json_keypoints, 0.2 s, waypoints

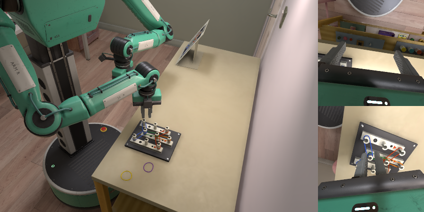R 464 55 909, 0 0 -100, 67 74 0, 16. L 275 109 920, 0 -1 -100, -30 95 -1, 110. Base. Camera 941 -489 1632, -44 58 -68, 77 64 5
{"right": {"points": [463.3, 55.2, 1028.6, 451.5, 41.8, 908.5, 475.6, 68.4, 908.6]}, "left": {"points": [275.6, 110.1, 1040.4, 255.6, 170.8, 919.8, 295.2, 46.9, 921.0]}, "base": [0.0, 0.0, 0.000]}

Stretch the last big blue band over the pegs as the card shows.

{"right": {"points": [470.0, 69.3, 1064.7, 444.7, 40.9, 944.7, 495.6, 97.2, 944.6]}, "left": {"points": [275.6, 110.4, 1040.4, 255.6, 171.2, 919.8, 295.1, 47.4, 921.0]}}
